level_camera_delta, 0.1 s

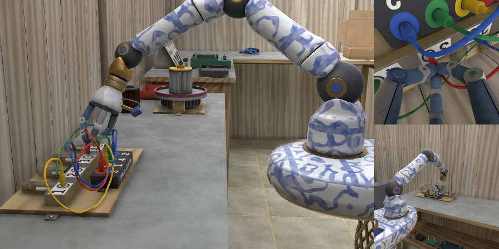R -255 354 1167, -39 86 -33, -65 -51 -56, 2, tips 0 -8 144, 9 4 145, -9 4 145. Base. Camera 441, 0 26 97, 100 0 0

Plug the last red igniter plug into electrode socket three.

R500501500500500500498t500503499i491496496m509496495 B500500500
